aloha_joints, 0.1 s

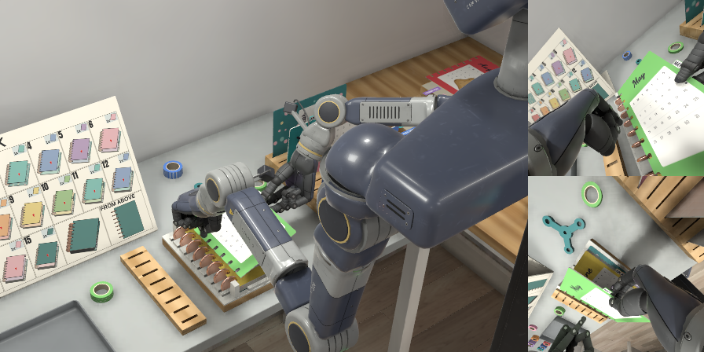R joints 23 55 -83 61 85 -60 119, 535 32 916, 0 94 -34, 0 -34 -94, 0, tips 15 42 124, 23 54 125, 6 54 125, -10 42 56, -22 42 51. L joints -1 15 -3 91 -1 -68 3, 537 177 907, 0 0 -100, -100 0 0, 0, tips 21 -44 80, 18 -47 124, 6 -44 75, -10 -40 66, -22 -38 60. Torso joints 693. Base. Camera -526 851 2049, 62 -48 -62, -59 -81 3
[-0.009, 0.253, -0.052, 1.580, -0.024, -1.184, 0.060, 0.00, 0.021, -0.044, 0.080, 0.018, -0.047, 0.124, 0.006, -0.044, 0.075, -0.010, -0.040, 0.066, -0.022, -0.038, 0.060, 0.399, 0.961, -1.442, 1.066, 1.479, -1.054, 2.072, 0.00, 0.015, 0.042, 0.124, 0.023, 0.054, 0.125, 0.006, 0.054, 0.125, -0.010, 0.042, 0.056, -0.022, 0.042, 0.051, 0.693, 0.000, 0.000, 0.000]

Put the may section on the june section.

[-0.009, 0.253, -0.052, 1.581, -0.024, -1.184, 0.061, 0.00, 0.021, -0.044, 0.080, 0.018, -0.047, 0.125, 0.006, -0.044, 0.075, -0.010, -0.041, 0.066, -0.022, -0.039, 0.060, 0.381, 0.944, -1.434, 1.022, 1.484, -1.043, 2.030, 0.00, 0.017, 0.061, 0.116, 0.022, 0.046, 0.122, 0.006, 0.046, 0.121, -0.010, 0.042, 0.056, -0.021, 0.041, 0.052, 0.693, 0.000, 0.000, 0.000]
